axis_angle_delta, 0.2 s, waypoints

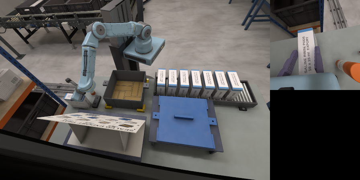R -130 -674 128, -73 -28 -62, -37 93 2, 48. Base. Camera 569 -849 813, -38 46 -80, 85 51 -12

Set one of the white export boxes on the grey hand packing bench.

position: 0.0 0.0 -0.1; rotation: -0.99 0.00 0.15 0.2; gripper: 3.9
base: 0.0 0.0 0.0
